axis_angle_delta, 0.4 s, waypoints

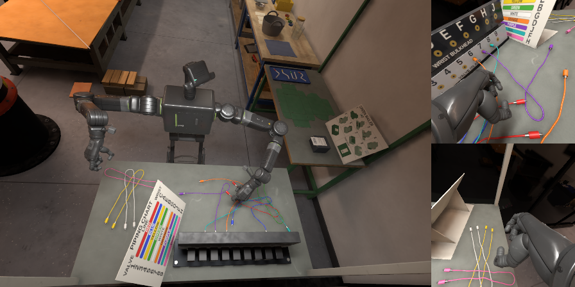R 368 -365 1170, 17 31 -94, 87 -50 -1, 25, tips 16 19 106, 16 74 108, 6 44 74, -10 40 66, -21 39 60. L 400 305 922, -21 -29 -93, -84 53 3, 15, tips 17 -26 106, 17 -68 108, 6 -44 74, -10 -41 66, -21 -39 59. Base. Camera 821 5 2057, -56 14 -81, 3 99 15

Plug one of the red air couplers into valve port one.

right position: 0.1 -0.1 -0.1; rotation: -0.81 0.58 0.09 0.2; gripper: 2.5; thumb: 0.1 0.0 0.0; index: 0.0 0.0 0.0; middle: 0.0 0.0 0.0; ring: 0.0 0.0 0.0; little: 0.0 0.0 -0.1
left position: -0.1 0.0 -2.9; rotation: -0.10 -0.08 -0.99 12.2; gripper: 1.5; thumb: -0.1 0.1 0.0; index: 0.0 -0.1 0.0; middle: 0.0 0.0 0.0; ring: 0.0 0.0 0.0; little: 0.1 0.0 0.0
base: 0.0 -0.1 0.0
